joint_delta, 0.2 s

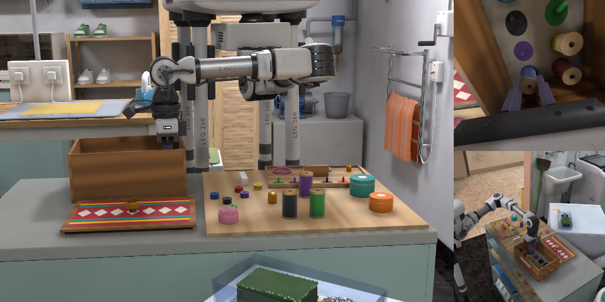R joints -10 103 89 106 77 88 1, 586 -338 57, -1 0 -100, -99 12 1, 29. Torso joints 561. Base. Camera 1835 -526 390, -94 25 -23, 26 97 -2

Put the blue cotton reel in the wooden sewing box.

R497496504506507492493511 B500500500
